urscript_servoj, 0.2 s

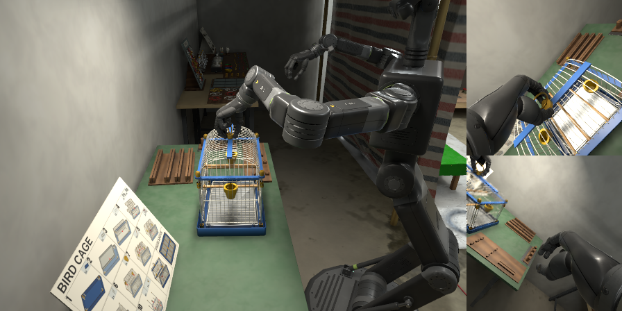R joints 84 75 -68 105 104 -50 -13, 491 -291 375, 26 23 -94, 72 60 35, 17, tips 15 31 124, 24 63 125, 7 63 125, -10 41 66, -21 39 60. L joints 100 63 -91 111 65 -77 62, 496 305 305, 0 1 -100, -98 -21 0, 17, tips 18 -29 125, 24 -63 126, 5 -60 125, -10 -41 56, -22 -42 51. Torso joints 379. Base. Camera -43 1230 752, 44 -78 -44, -87 -49 -2
servoj([1.4687, 1.3159, -1.1856, 1.8321, 1.8211, -0.8692, -0.2271]) # right
rq_move(210) # right
set_thumb([0.015, 0.031, 0.124]) # right
set_index([0.024, 0.063, 0.125]) # right
set_middle([0.007, 0.063, 0.125]) # right
set_ring([-0.010, 0.041, 0.066]) # right
set_little([-0.021, 0.039, 0.060]) # right
servoj([1.7490, 1.1051, -1.5934, 1.9347, 1.1264, -1.3476, 1.0779]) # left
rq_move(209) # left
set_thumb([0.018, -0.029, 0.125]) # left
set_index([0.024, -0.063, 0.126]) # left
set_middle([0.005, -0.060, 0.125]) # left
set_ring([-0.010, -0.041, 0.056]) # left
set_little([-0.022, -0.042, 0.051]) # left
set_torso([0.379])
set_base([0.000, 0.000, 0.0000])

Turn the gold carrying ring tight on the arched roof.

servoj([1.4570, 1.3149, -1.1708, 1.8317, 1.8182, -0.8734, -0.2265]) # right
set_ring([-0.010, 0.041, 0.065]) # right
set_little([-0.021, 0.039, 0.059]) # right
servoj([1.7315, 1.1677, -1.5725, 1.8937, 1.2782, -1.1659, 0.6847]) # left
rq_move(250) # left
set_thumb([0.018, -0.054, 0.116]) # left
set_index([0.021, -0.046, 0.121]) # left
set_middle([0.006, -0.052, 0.121]) # left
set_ring([-0.010, -0.043, 0.056]) # left
set_little([-0.021, -0.041, 0.052]) # left
set_base([0.000, 0.000, -0.0001])
